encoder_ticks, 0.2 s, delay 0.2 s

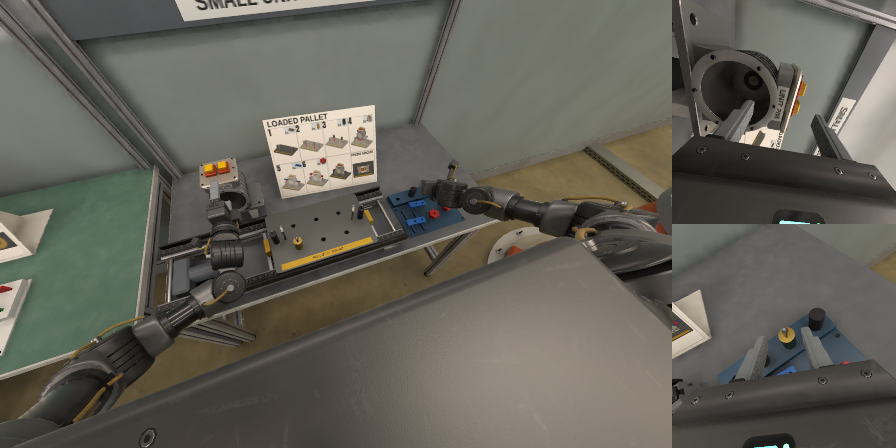R joints 19 64 -50 93 -2 -44 -90, 555 -563 92, 70 -33 -63, -42 -91 0, 48. L joints 31 22 -75 92 63 -29 -66, 646 156 211, 100 -1 1, -1 0 100, 81. Torso joints 837. Base. Camera 116 -24 739, 51 -18 -84, -34 -94 0
2260,2771,1483,3108,2023,1542,1018,48,2405,2299,1189,3091,2765,1718,1295,81,837,0,0,2048

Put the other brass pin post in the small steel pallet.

2260,2767,1481,3094,2029,1551,1015,48,2405,2299,1189,3091,2765,1718,1295,81,837,0,0,2048
